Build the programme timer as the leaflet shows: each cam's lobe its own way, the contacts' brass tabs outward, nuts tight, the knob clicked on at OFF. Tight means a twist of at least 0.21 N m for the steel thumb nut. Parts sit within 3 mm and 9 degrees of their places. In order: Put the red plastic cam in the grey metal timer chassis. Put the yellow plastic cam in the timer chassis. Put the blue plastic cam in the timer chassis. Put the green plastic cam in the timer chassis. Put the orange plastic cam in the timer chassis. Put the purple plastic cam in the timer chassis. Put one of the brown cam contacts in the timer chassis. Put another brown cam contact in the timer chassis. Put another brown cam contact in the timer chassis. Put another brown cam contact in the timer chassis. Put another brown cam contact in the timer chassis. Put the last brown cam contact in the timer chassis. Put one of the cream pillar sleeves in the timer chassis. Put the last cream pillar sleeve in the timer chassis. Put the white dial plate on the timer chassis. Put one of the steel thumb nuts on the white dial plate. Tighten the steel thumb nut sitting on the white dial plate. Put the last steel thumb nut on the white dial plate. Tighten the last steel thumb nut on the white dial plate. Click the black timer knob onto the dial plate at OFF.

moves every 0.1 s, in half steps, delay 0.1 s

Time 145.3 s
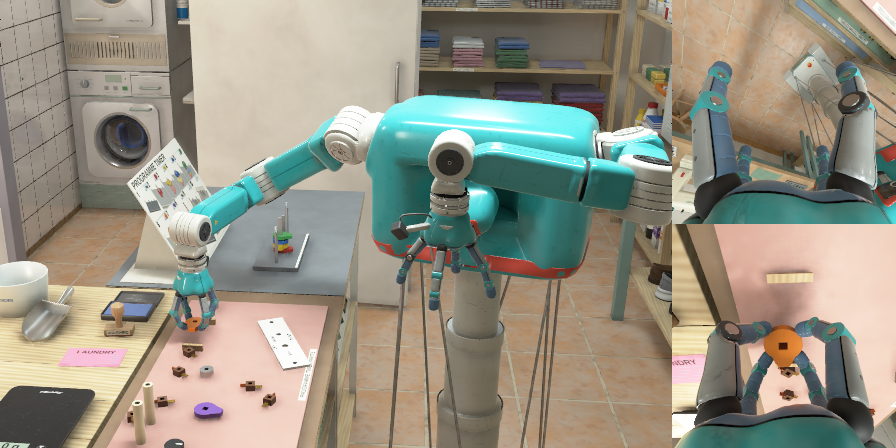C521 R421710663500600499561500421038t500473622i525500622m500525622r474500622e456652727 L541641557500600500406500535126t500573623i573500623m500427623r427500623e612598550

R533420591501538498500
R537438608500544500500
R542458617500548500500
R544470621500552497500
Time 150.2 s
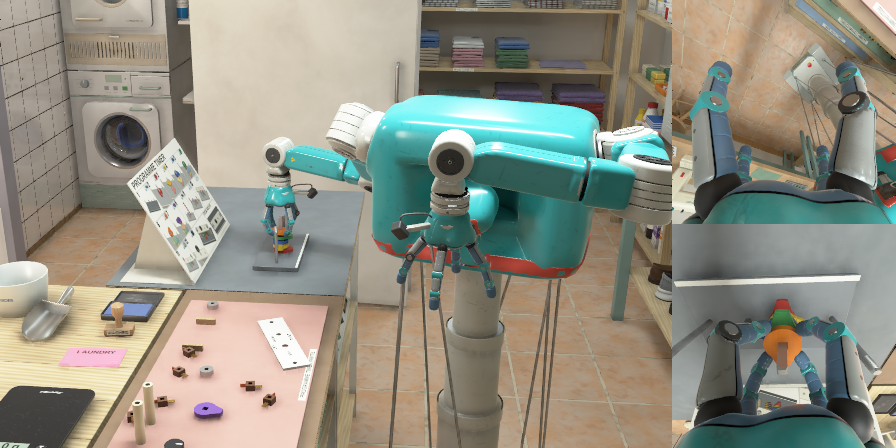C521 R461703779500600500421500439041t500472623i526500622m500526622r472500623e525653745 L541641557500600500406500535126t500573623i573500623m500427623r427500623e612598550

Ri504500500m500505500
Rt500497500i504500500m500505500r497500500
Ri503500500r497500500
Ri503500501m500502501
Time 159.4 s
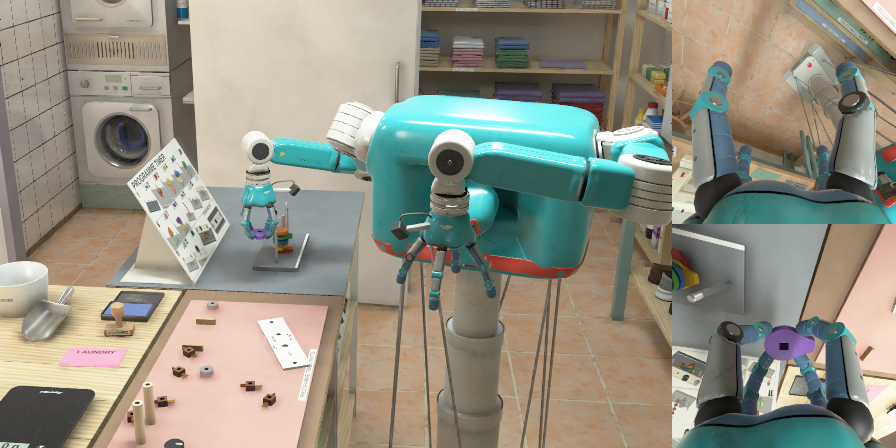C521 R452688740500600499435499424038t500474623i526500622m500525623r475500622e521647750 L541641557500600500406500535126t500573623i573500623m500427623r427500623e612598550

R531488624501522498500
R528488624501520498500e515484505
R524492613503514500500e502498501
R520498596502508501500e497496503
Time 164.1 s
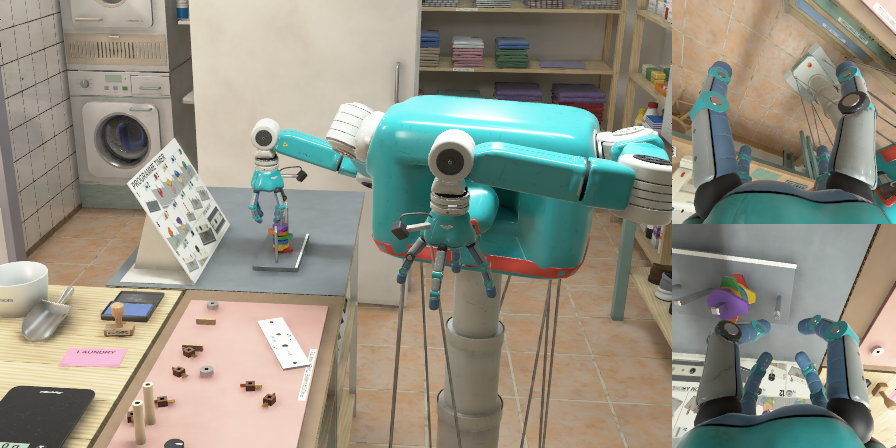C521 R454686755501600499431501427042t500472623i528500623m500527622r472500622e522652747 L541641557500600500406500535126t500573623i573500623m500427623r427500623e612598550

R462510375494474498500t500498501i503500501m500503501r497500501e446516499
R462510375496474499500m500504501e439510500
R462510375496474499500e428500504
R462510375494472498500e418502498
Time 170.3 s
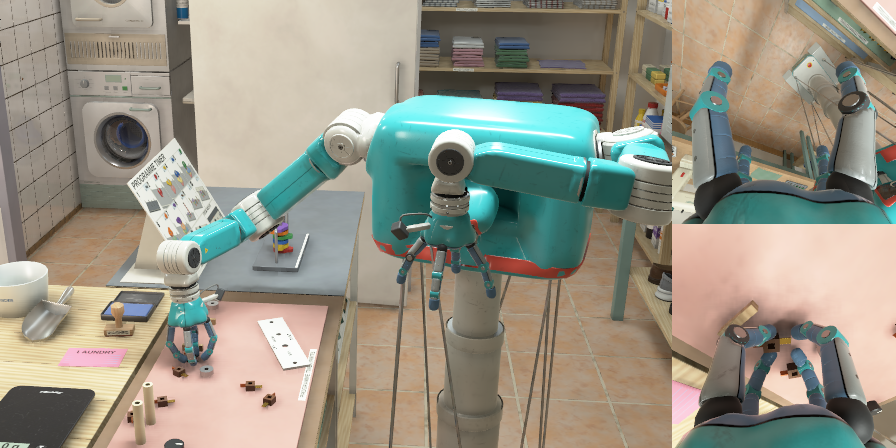C521 R424718635510599491504490401028t500479623i519500623m500520623r479500623e453666704 L541641557500600500406500535126t500573623i573500623m500427623r427500623e612598550

R500486500t500507498i494500497m500494497r508500497
R500476503
R502458507499496502500
R504440514500490500500m500499500
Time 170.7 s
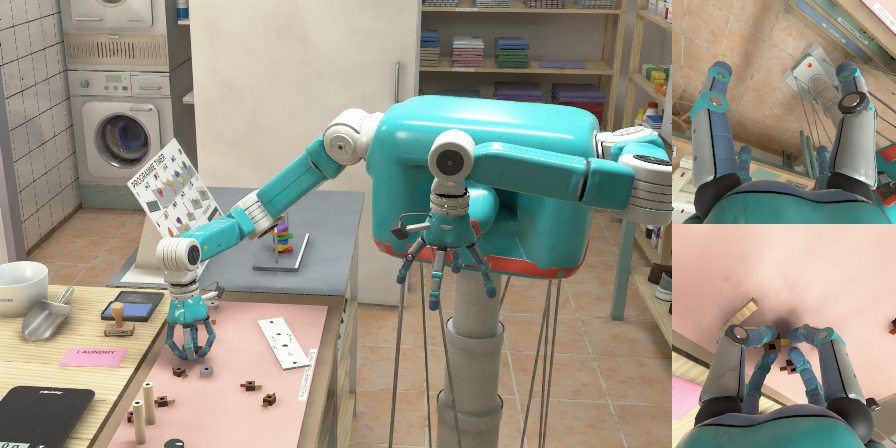C521 R424715635510599491504490401021t500481622i514500621m500515621r480500622e452665704 L541641557500600500406500535126t500573623i573500623m500427623r427500623e612598550

R510420538500480500500e490470533
R517410567500470500500e497460558
R523422596500462500500e503432589
R529440611501456498500e517422604
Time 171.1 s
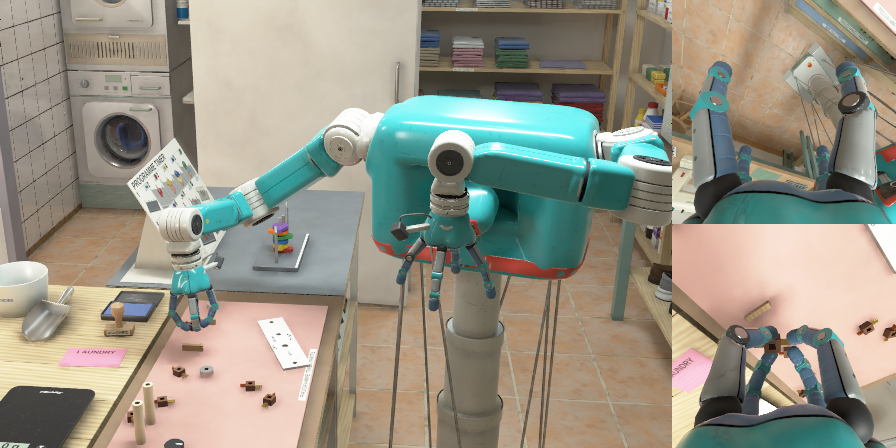C521 R426700643511599492518490402020t500481623i513500620m500514621r480500622e451659712 L541641557500600500406500535126t500573623i573500623m500427623r427500623e612598550

R531458621501452498500e534414608
R532472625501450498500e551420604
R532482625500448500500e571442592
R532490625500444500500e587466580
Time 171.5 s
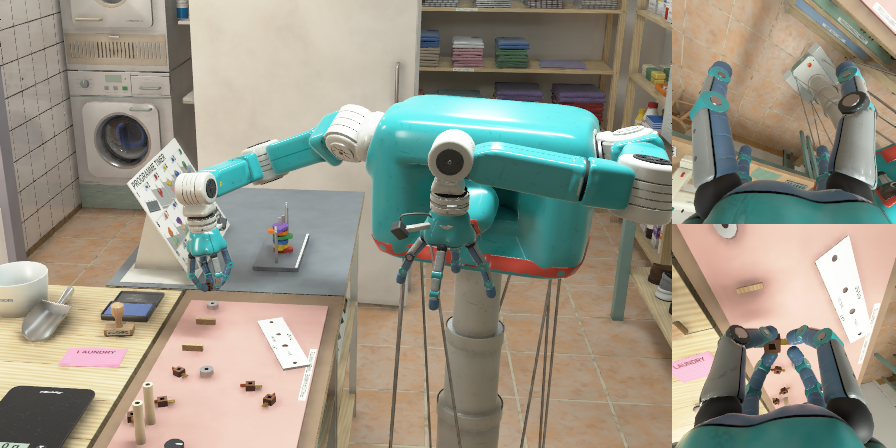C521 R432690669513599497551490415020t500481623i513500620m500514621r480500622e458641735 L541641557500600500406500535126t500573623i573500623m500427623r427500623e612598550

R531492627500442500500e593468569
R530492628503442500500e600476559
R530492628502440501500e609492545
R531494627500440500500e615506532
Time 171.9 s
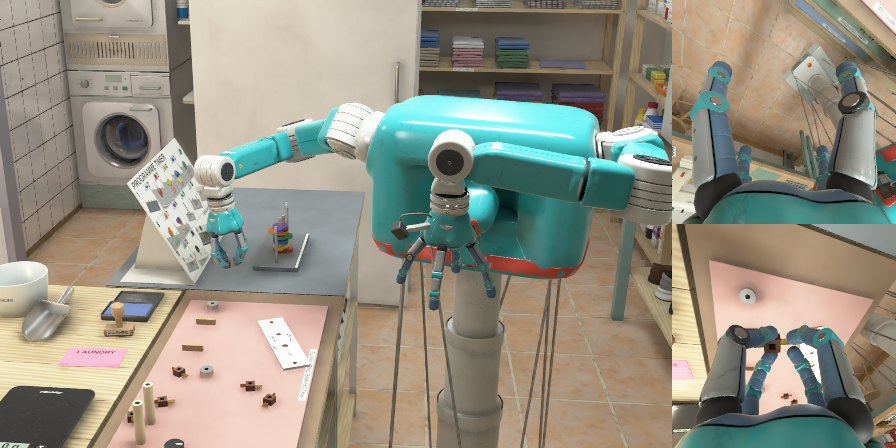C521 R439688697513599502582490443020t500481623i513500620m500514621r480500622e478634751 L541641557500600500406500535126t500573623i573500623m500427623r427500623e612598550

R531494627503440500500e611506521
R531494627503440500500e608516509
R531494627502440501500e605528495
R531494627502440501500e594530486
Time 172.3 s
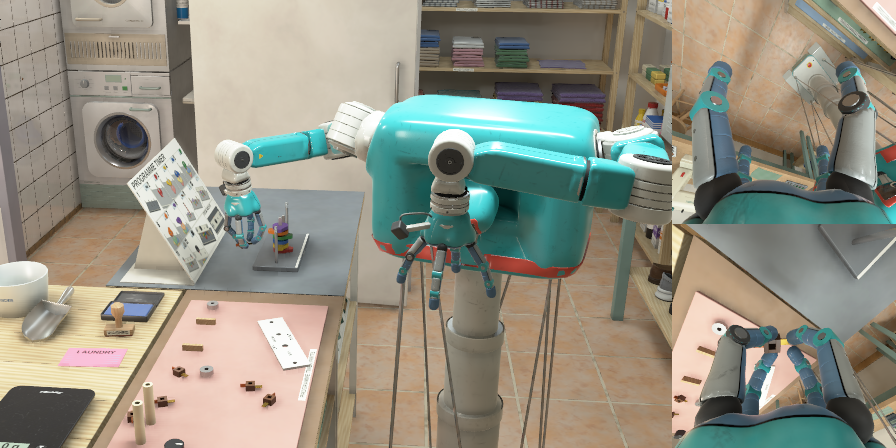C521 R446688725511599508598490484020t500481623i513500620m500514621r480500622e503636756 L541641557500600500406500535126t500573623i573500623m500427623r427500623e612598550

R530492628503442500500e578524483
R530492628501446498500e564518484
R531494627501448498500e550512485
R531494627503452500500r505501499e539506488
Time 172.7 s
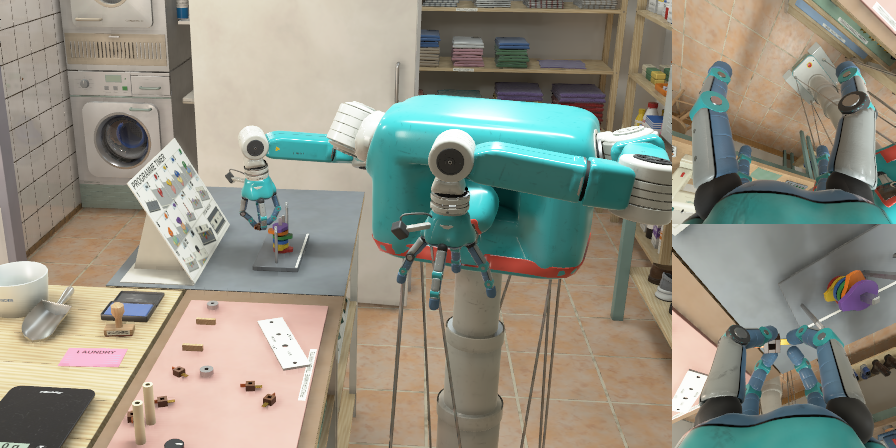C521 R452686753507599511596490525020t500481623i513500620m500514621r480500622e521641753 L541641557500600500406500535126t500573623i573500623m500427623r427500623e612598550

R530494628503456500500e525502492
R530494628501460498500r505501498e513500498
R527500616500470500500r506501498e498506499
R522508598502480501500r506501498e485518495
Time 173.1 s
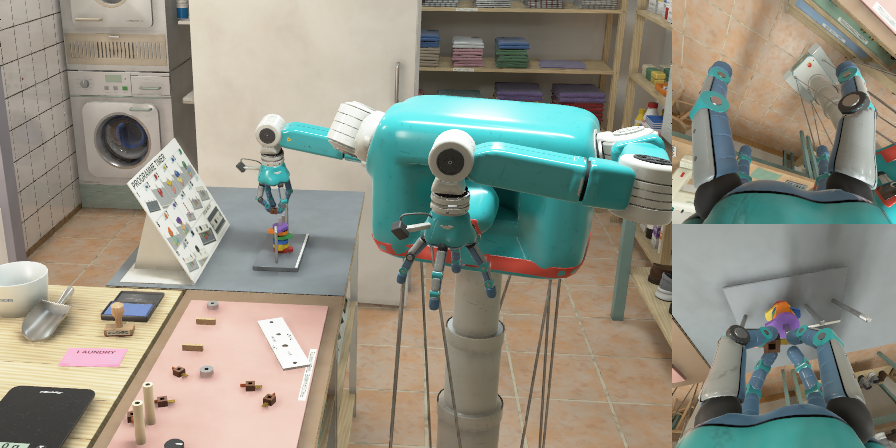C521 R459686781503599513583490555020t500481622i513500620m500514621r480500623e526642752 L541641557500600500406500535126t500573623i573500623m500427623r427500623e612598550

R514516564503490500500r505501498e481526492
R507522535r505502498e485522493
R501516514r505502498
R500506503r505502498
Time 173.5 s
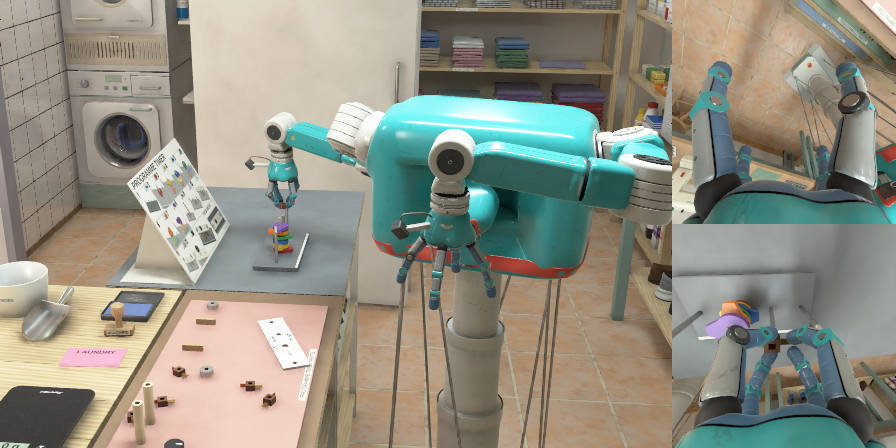C521 R463690796501599513578490562020t500481622i513500620m500514621r480500623e523646750 L541641558500600500406500535126t500573623i573500623m500427623r427500623e612598550

Rr505502498
Rr505502498
R500498500r505502498
Rr505502498
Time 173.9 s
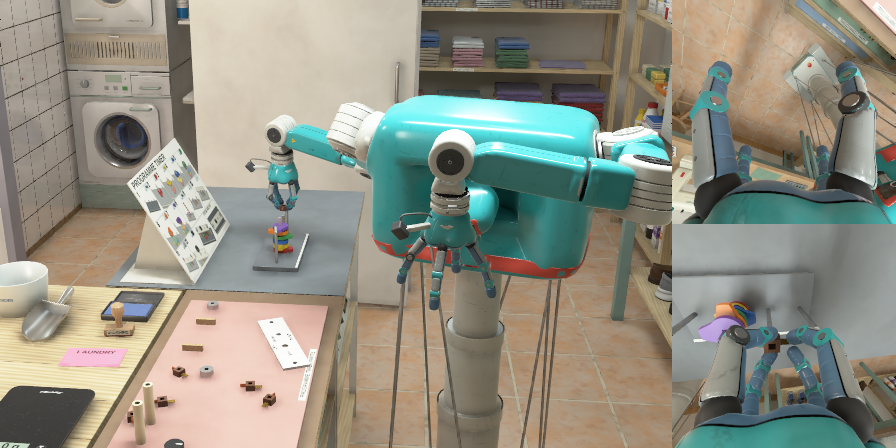C521 R463691796501599514578490562020t500481622i513500620m500514621r480500623e523647750 L541641557500600500406500535126t500573623i573500623m500427623r427500623e612598550

R500498500r505502498
Rr505502498
Rr505502498
Rr505502498
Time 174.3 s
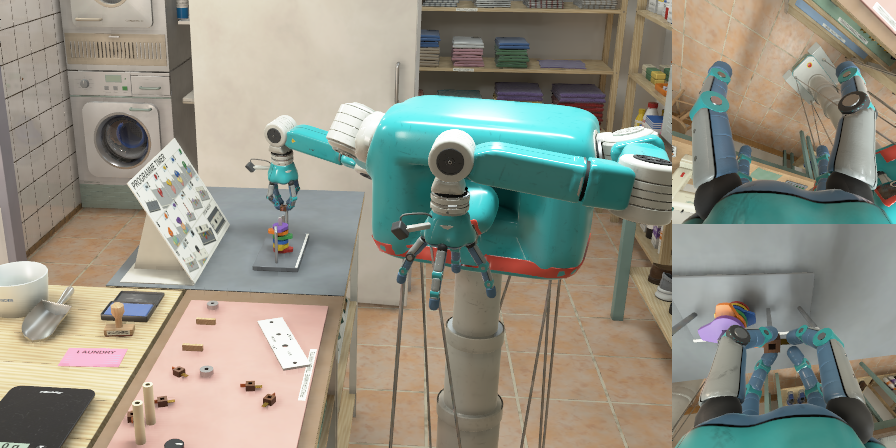C521 R463691796502599514578490562020t500481622i513500620m500514621r480500623e523647750 L541641557500600500406500535126t500573623i573500623m500427623r427500623e612598550

Rr505502498
Rr505502498
R500500500500494500500r505502498
R498508499500488500500r505502498
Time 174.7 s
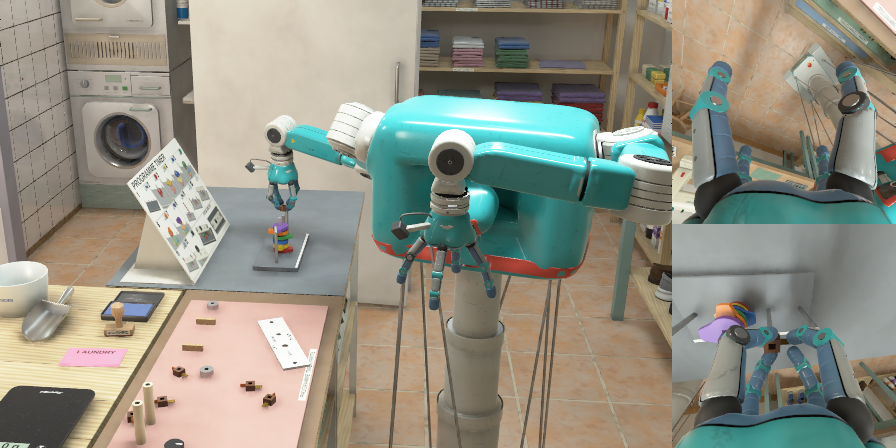C521 R463691796502599514578490562020t500481622i513500620m500514621r480500623e523647750 L541641557500600500406500535126t500573623i573500623m500427623r427500623e612598550

R498512499500488500500r505502498
R497510500r505502498
R499506502r505502498
R500508500r505502498
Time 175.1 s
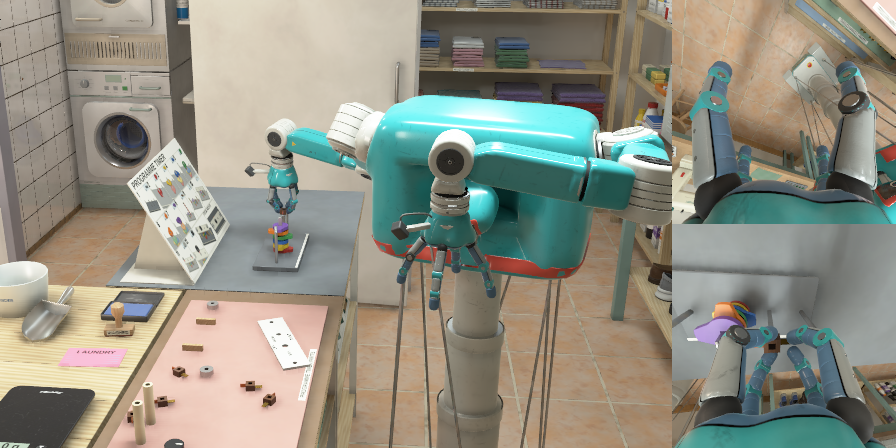C521 R463694796501599514573490567020t500481622i513500620m500514621r480500623e523647750 L541641557500600500406500535126t500573623i573500623m500427623r427500623e612598550

R500520500r505502498
R500542500r505502498
R500562500r505503498e490530484
R500578500t500503499r505503498e486536480
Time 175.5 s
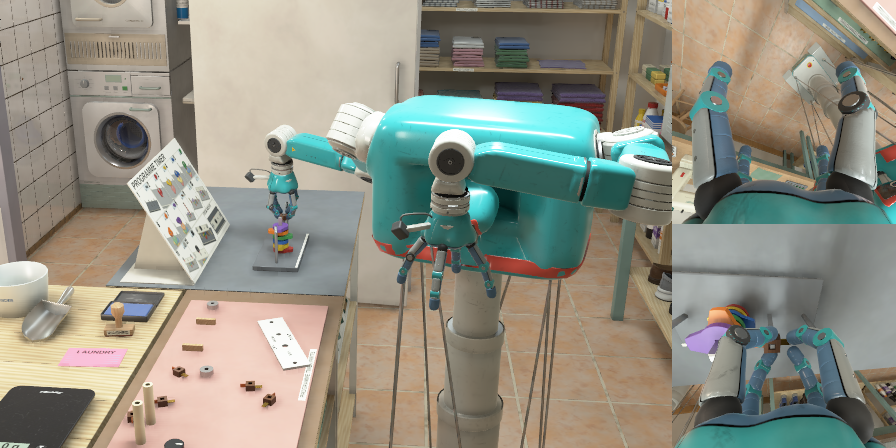C521 R463699796501599514573490567019t500482622i513500620m500514621r480500623e523649749 L542641557500600500406500535126t500573623i573500623m500427623r427500623e612598550

R500572500500498500500r505503498e487530484
R500550500r506503498
R500526500500500500500r505503498
R500508500r505503498
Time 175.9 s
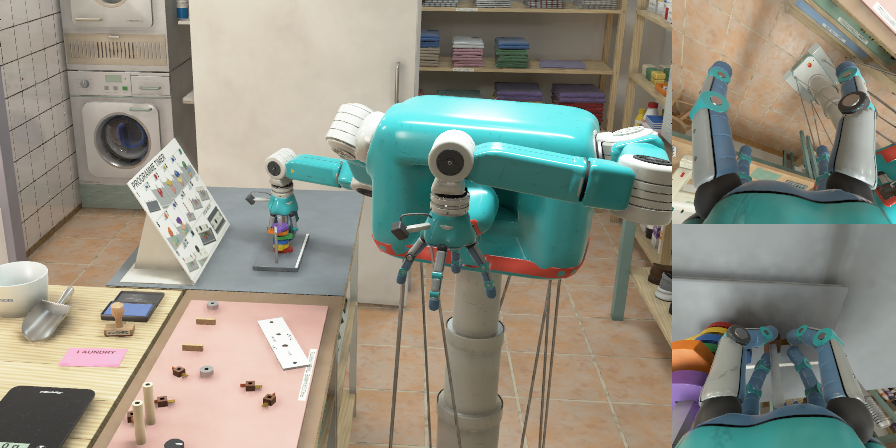C521 R463714796501599514573490568020t500481623i513500620m500514621r480500623e520655745 L541641558500600500406500535126t500573623i573500623m500427623r427500623e612598550

Rr506503498
Rr506503498
Rr505503498
Rt500502499r503501499
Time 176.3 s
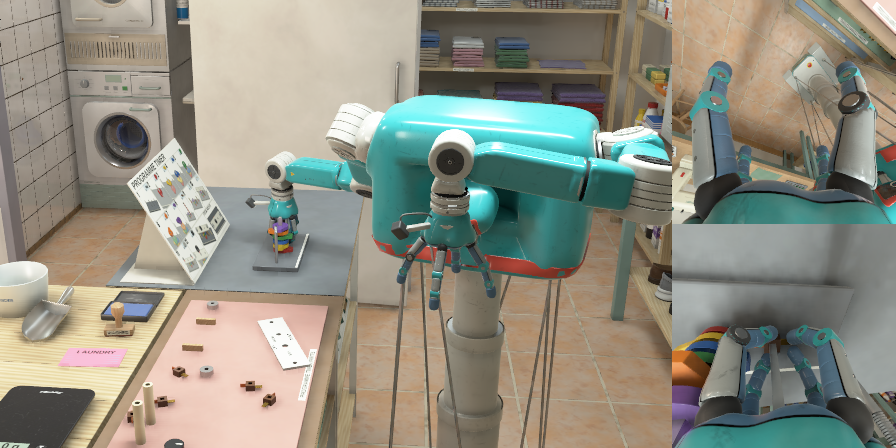C521 R463716796501599514573490568020t500481623i513500620m500514621r480500623e520656745 L541641557500600500406500535126t500573623i573500623m500427623r427500623e612598550

Rt500501500r500500501
Rt500498500i502500500m500502500r498500500
Rt500497500i503500500m500503500r497500500
Rt500496500i505500500m500505500r496500499
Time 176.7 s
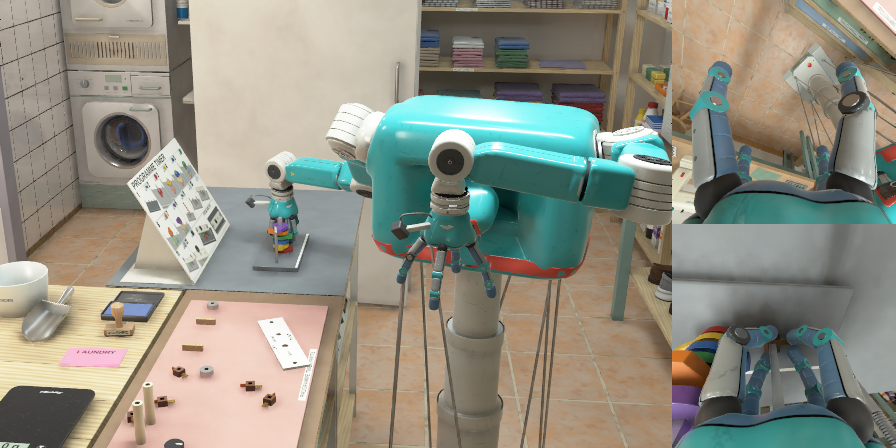C521 R463716796501599514573490568020t500481623i513500620m500515621r479500624e520656745 L541641558500600500406500535126t500573623i573500623m500427623r427500623e612598550

Rt500491500i511500501m500510501r492500499
Rt500492500i513500502m500511502r493500500
Rt500494500i511500502m500510502
Rt500497500
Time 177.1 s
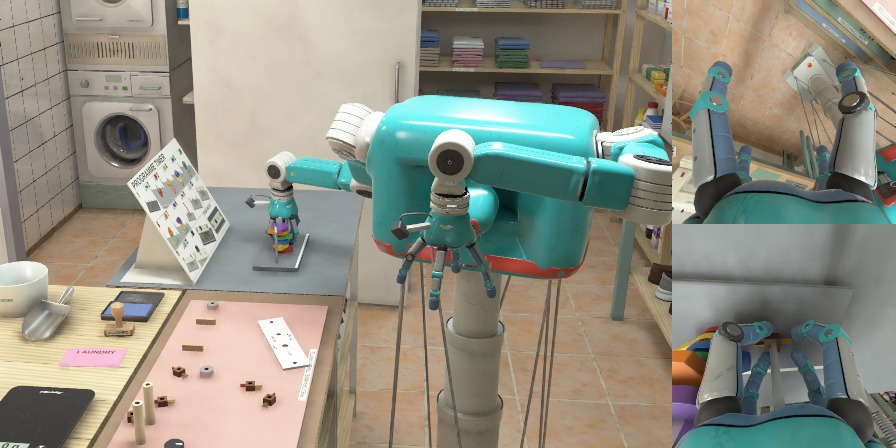C521 R463716796501599514573490568037t500473623i522500621m500523622r472500623e520656745 L541641557500600500406500535126t500573623i573500623m500427623r427500623e612598550

Ri504500501m500504501
R500482500
R500452500
R502420501m500501500
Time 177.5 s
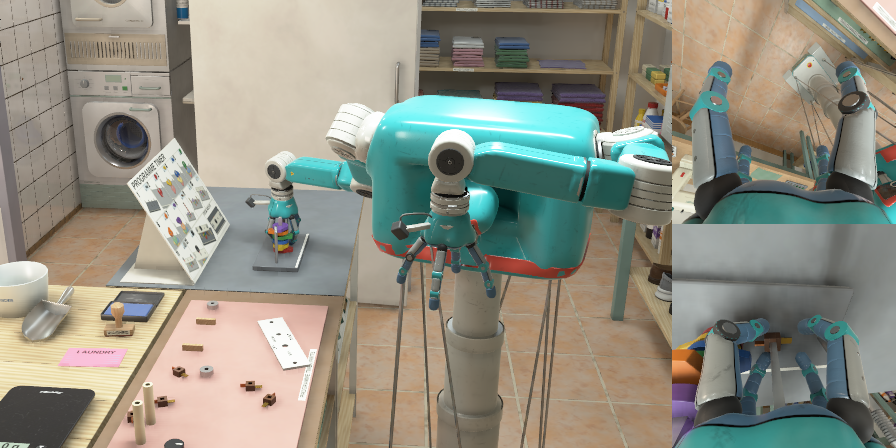C521 R463715796501599514573490568045t500470623i529500623m500529623r470500623e520655745 L541641557500600500406500535126t500573623i573500623m500427623r427500623e612598550

R502392501e514462520
R497386485500504500500i501500500e511466518
R489402454500510500500e508480509
R480434422500520500500t500502499i497500499m500497499r503500499e501502498
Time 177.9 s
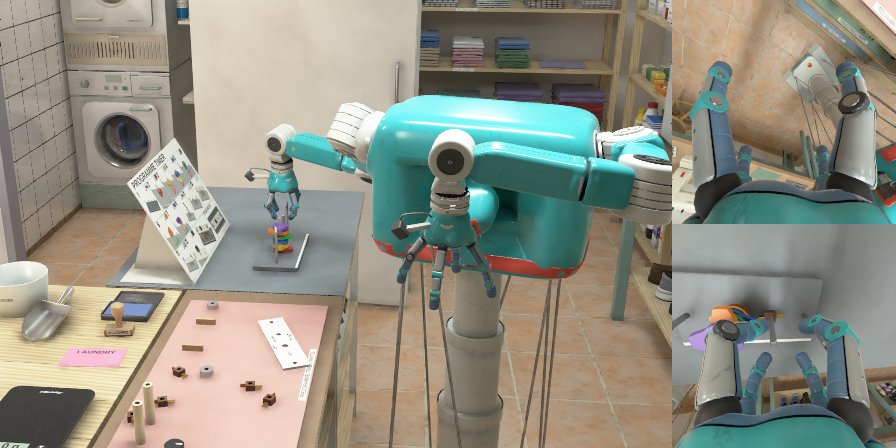C521 R462694795501599514574490567047t500470623i530500623m500530623r470500623e523648749 L542641558500600500406500535126t500573623i573500623m500427623r427500623e612598550

R472470394498530499500t500505499i493500498m500493498r507500498e490526487
R468494378498536499500t500501500i498500500m500498500r502500500e479544479
R466502374499538502500t500503500i495500499m500495499r505500499e474540481
R466504376499542502500t500499501i502500501m500502501r498500501e475516495
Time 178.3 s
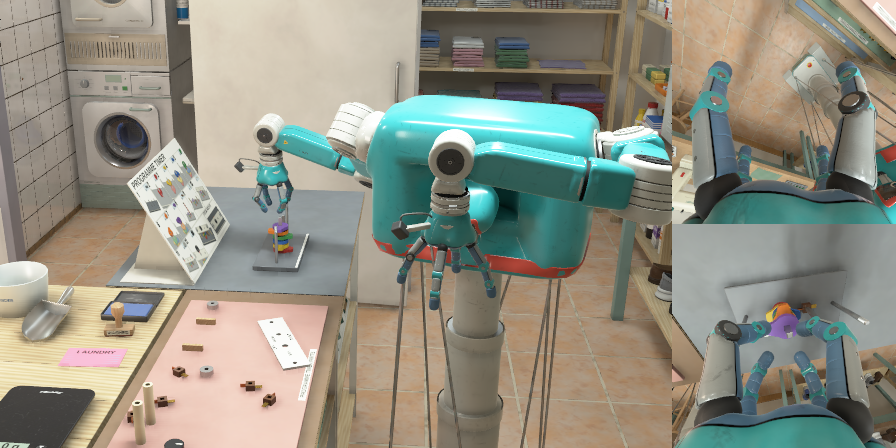C521 R457686773504599514585489551039t500473622i526500622m500526622r474500622e522652747 L541641557500600500406500535126t500573623i573500623m500427623r427500623e612598550

R468504378497544500500i502500501m500502501r498500501e470492511
R469504376497546500500e459482517
R468504375497550500500e448480518
R468504375497552500500e433480517
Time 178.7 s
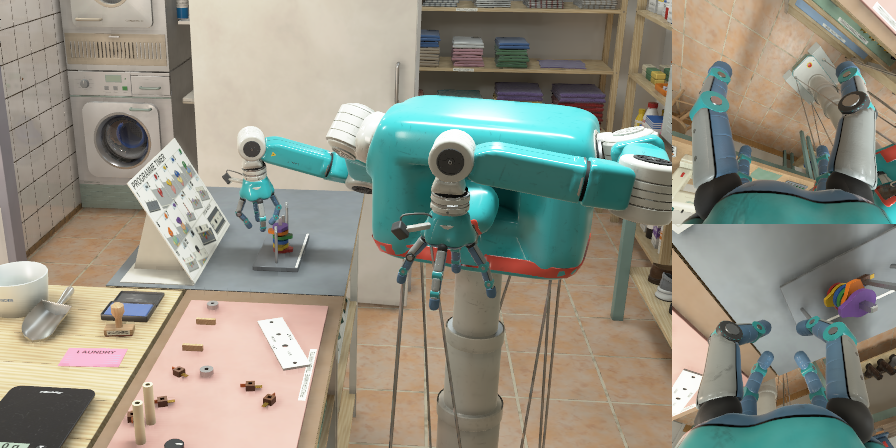C521 R450687746508599512597490521042t500472623i527500623m500527623r473500623e515653748 L541641558500600500406500535126t500573623i573500623m500427623r427500623e612598550

R469504376497552500500e423480513
R469502376497554500500e410478507
R469502376498554499500e398474499
R468504378498554499500e392470491
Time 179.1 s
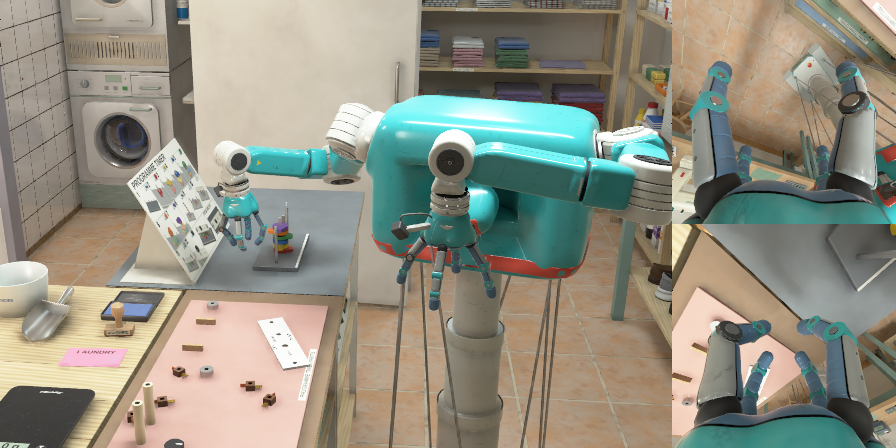C521 R443688719511599508598490483042t500472623i528500623m500528623r472500623e498648750 L541641557500600500406500535126t500573623i573500623m500427623r427500623e612598550

R468504378500556500500e392482476
R468504378499556502500e393490461
R468502378497554500500e396488453
R469502379498552499500e398486441
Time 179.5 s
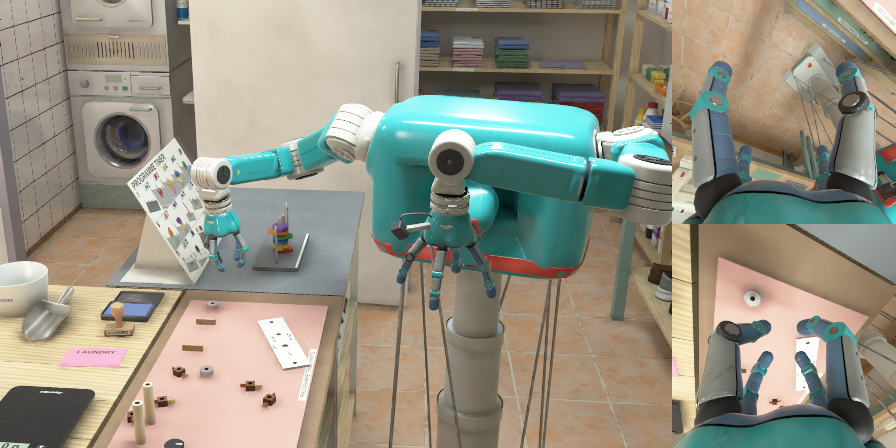C521 R435690691514599503584490446042t500472623i528500623m500528623r472500623e474644745 L541641557500600500406500535126t500573623i573500623m500427623r427500623e612598550

R468502378500552500500e408500429
R468504378499550502500
R468504378499548502500
R468504378499544502500
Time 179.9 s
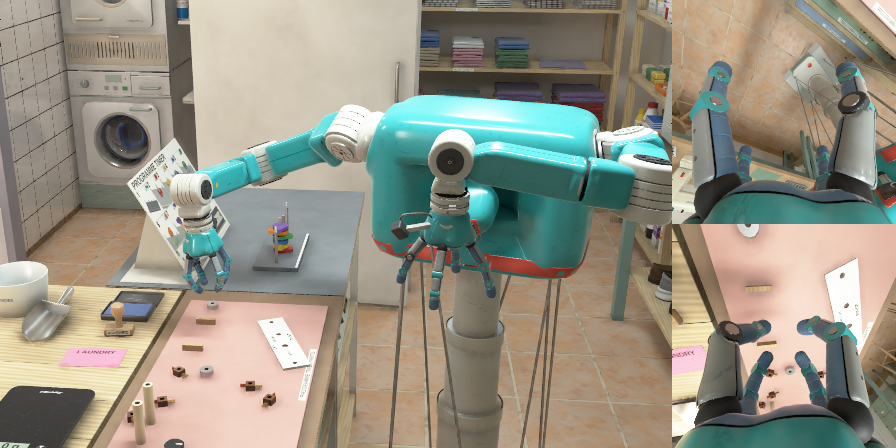C521 R428692664514599498557490419042t500472623i528500623m500528623r472500623e454644729 L541641557500600500406500535126t500573623i573500623m500427623r427500623e612598550

R468504378497542500500
R468514381498540499500
R471530386500536500500
R477542410499528502500
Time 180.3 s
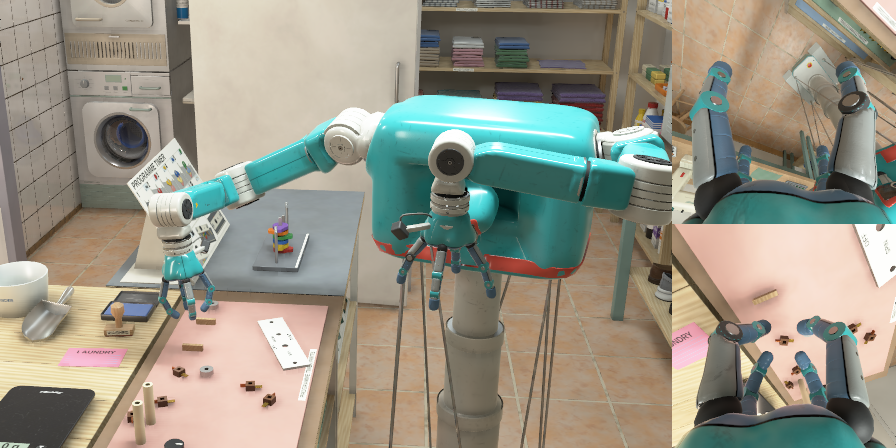C521 R421694637513599494529490405042t500472623i528500623m500528623r472500623e442650707 L541641557500600500406500535126t500573623i573500623m500427623r427500623e612598550

R487548447499520502500
R494538479499512502500
R500518494
hold
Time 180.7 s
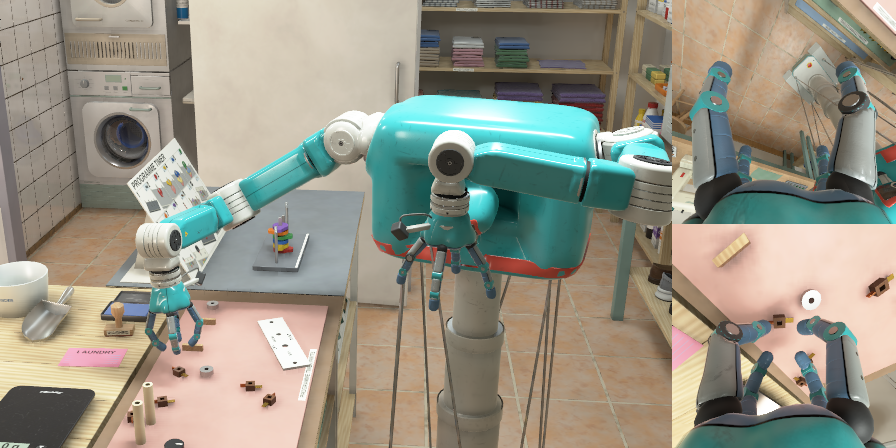C521 R418704623511599492513491401042t500472623i528500623m500528623r472500623e441656694 L541641557500600500406500535126t500573623i573500623m500427623r427500623e612598550

R502498501
hold
hold
hold
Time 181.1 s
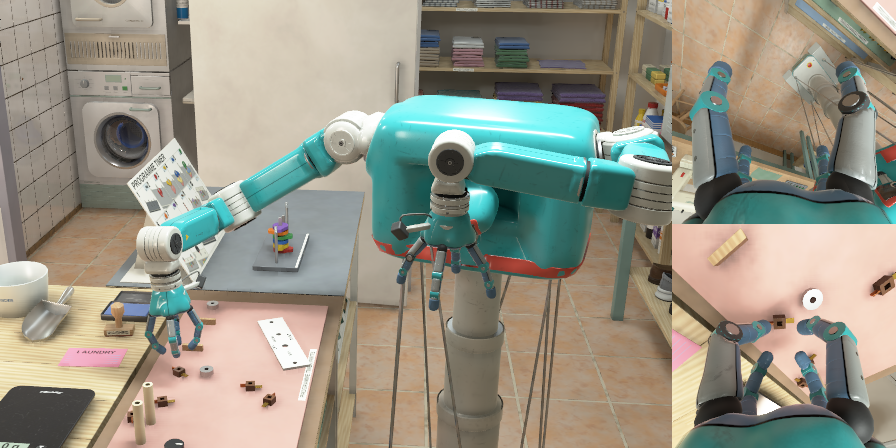C521 R418705623511599492513490401042t500472623i528500623m500528623r472500623e441656694 L541641557500600500406500535126t500573623i573500623m500427623r427500623e612598550

hold
R493506499502498523500t500501500i498500500m500498500r502500500e506508505
R489516498504496545500t500505499i493500498m500493498r507500498
R493524499505496549500t500501500i499500500m500498500r502500500
R494526500505498541500t500504499i494500498m500494498r506500498
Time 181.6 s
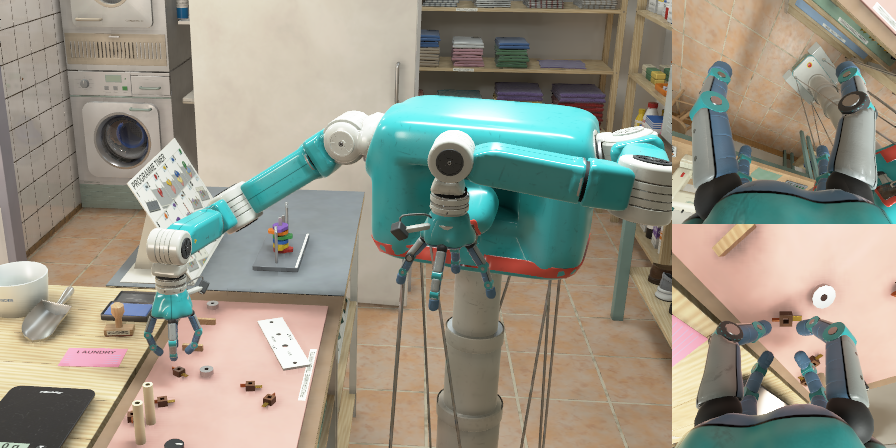C521 R416707623495600493515494401039t500473623i526500623m500526623r474500623e443658695 L541641557500600500406500535126t500573623i573500623m500427623r427500623e612598550

R497526500502500523500t500501501i500500501m500500501r500500501
R500520500t500503499i497500499m500497499r503500499
R502512501t500500501i501500501m500501501r499500501
R499502502
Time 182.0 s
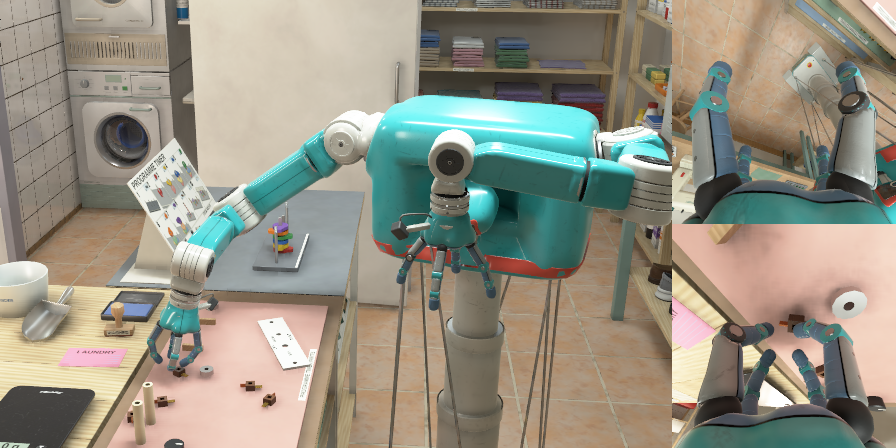C521 R415713623476597496517500401033t500476623i523500622m500523622r477500622e444660696 L541641557500600500406500535126t500573623i573500623m500427623r427500623e612598550

R492496501
R483494498
R481496497
R481496497
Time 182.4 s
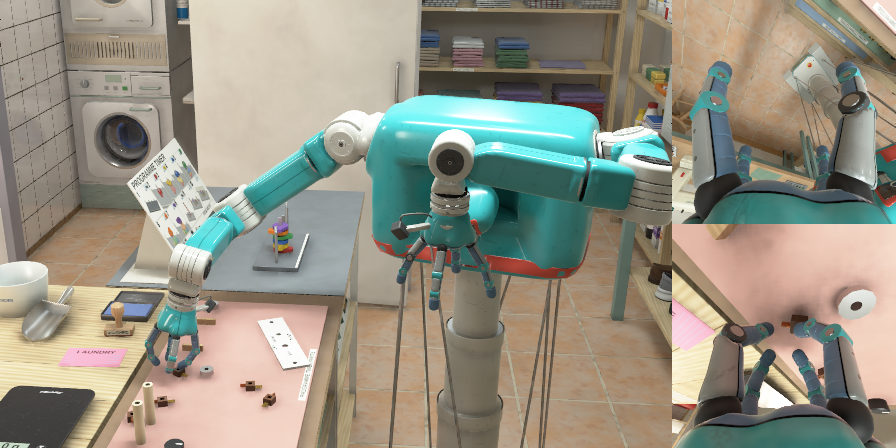C521 R413714623476597496517500401034t500476624i523500623m500523623r477500623e444660695 L541641557500600500406500535126t500573623i573500623m500427623r427500623e612598550

R489496498
R497492500t500496499i504500500m500504500r496500500
R503470503499500492500i505500500m500505500r495500500
R503450505498502477500t500496500
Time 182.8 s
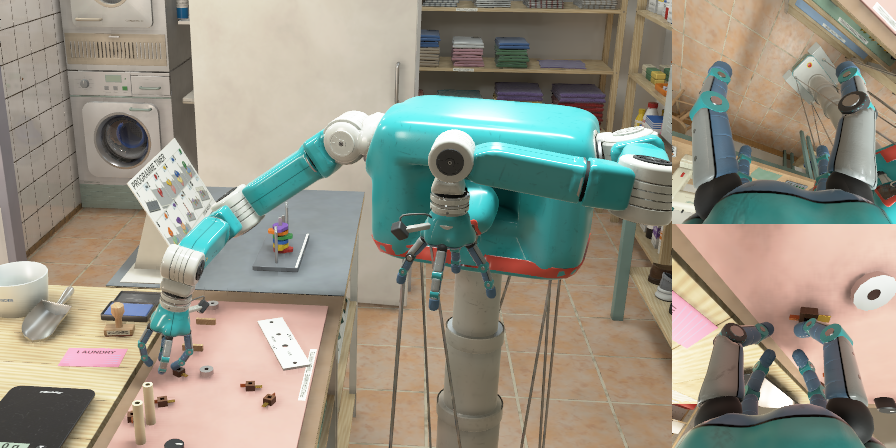C521 R410714622476597496517500401035t500475623i524500623m500524623r476500623e443659694 L541641557500600500406500535126t500573623i573500623m500427623r427500623e612598550

R509452505495504456500
R512466505493504444500
R509482502494502461500
R504494501
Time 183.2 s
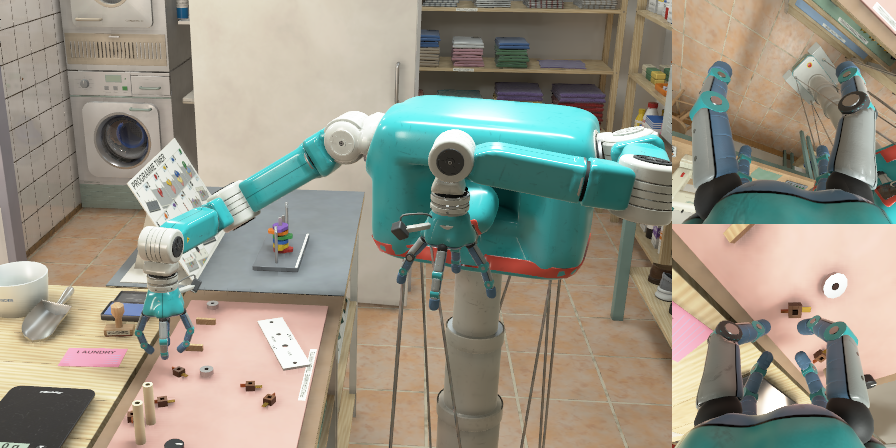C521 R413705623505600492513492401043t500471623i528500623m500528623r472500623e441656692 L541641557500600500406500535126t500573623i573500623m500427623r427500623e612598550

hold
R502498501500500500500
hold
hold
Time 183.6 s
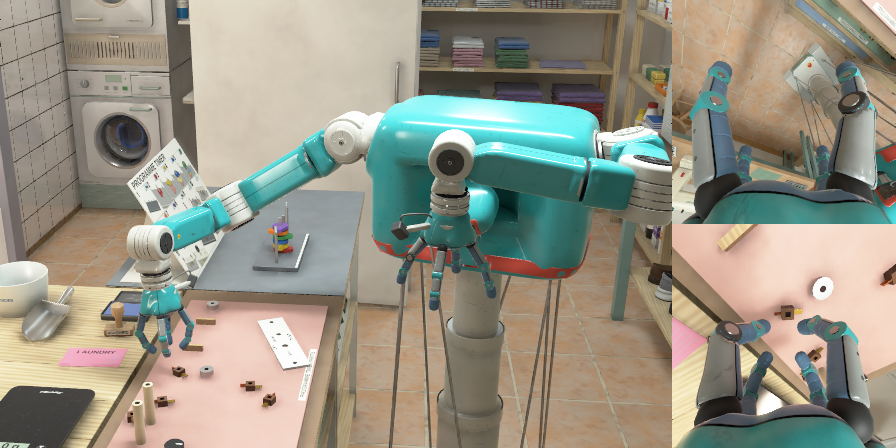C521 R413705623511599491512490401043t500471623i528500623m500528623r472500623e441656692 L541641557500600500406500535126t500573623i573500623m500427623r427500623e612598550

hold
R507508501503498524500t500505500i497500500m500496500r504500500
R513522500505496546500i496500500
R514528502504496548500i496500500m500496500r504500500
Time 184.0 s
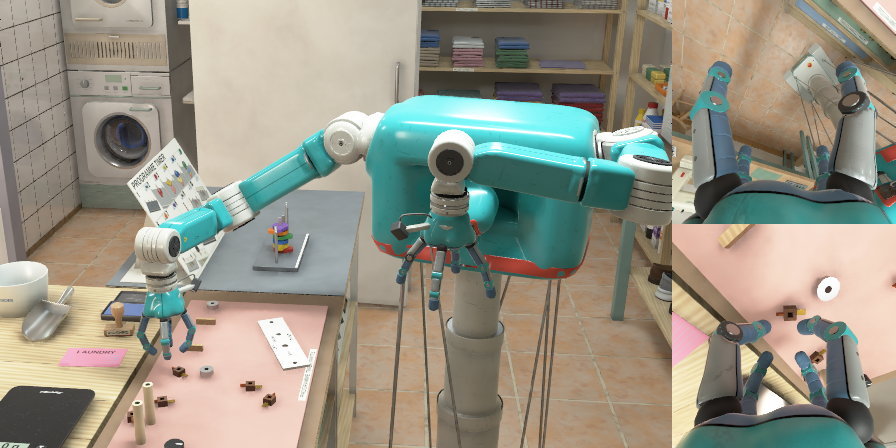C521 R414707623499600493514493401040t500474623i527500623m500527623r473500623e441656693 L541641557500600500406500535126t500573623i573500623m500427623r427500623e612598550

R510528501503498539500t500504499i495500499m500495499r505500499
R503526500503498524500t500501500i498500500m500499500r501500500
R500520500
R499510502t500499500
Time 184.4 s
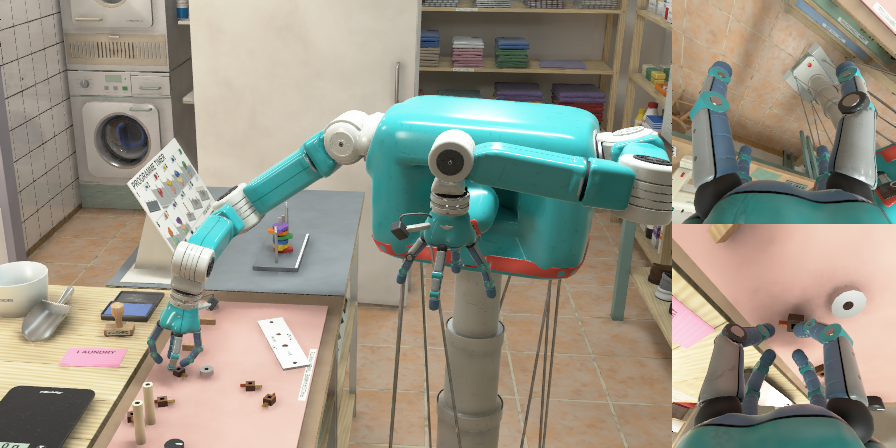C521 R414713623475597496517500402032t500477623i523500623m500523623r477500623e444659696 L541641557500600500406500535126t500573623i573500623m500427623r427500623e612598550

hold
R493498502i501500501
R484498500
R479498497i502500501
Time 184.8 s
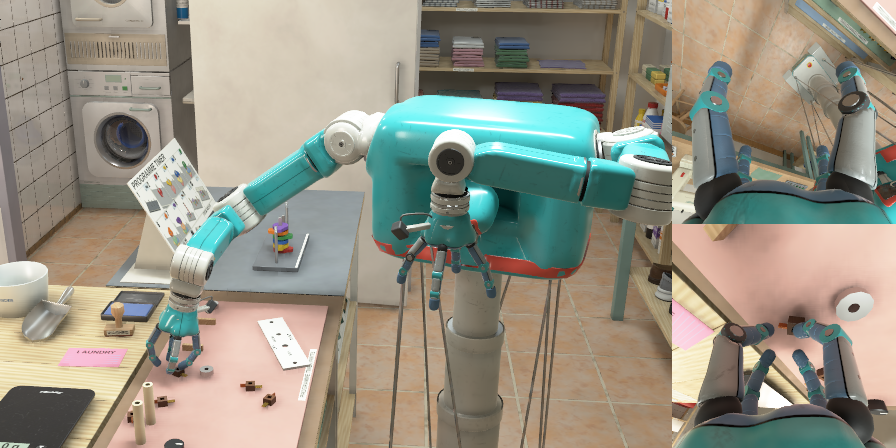C521 R413714623475597496517500402034t500477623i523500623m500524623r476500623e444659695 L541641557500600500406500535126t500573623i573500623m500427623r427500623e612598550

R480498496
R489498498
R496494502498500499500t500495500i507500501m500505500r495500500
R497472503498502490500i508500501
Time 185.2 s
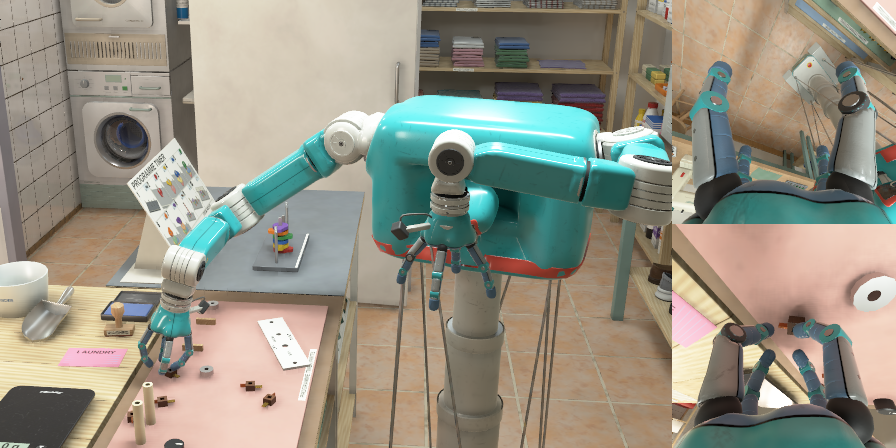C521 R410714622476597496517500402034t500476623i523500623m500524623r476500623e443659694 L541641557500600500406500535126t500573623i573500623m500427623r427500623e612598550

R496450502498502477500m500504500r496500500
R490448502497504458500i502500500
R487462502494504445500i499500500
R492480501494502461500
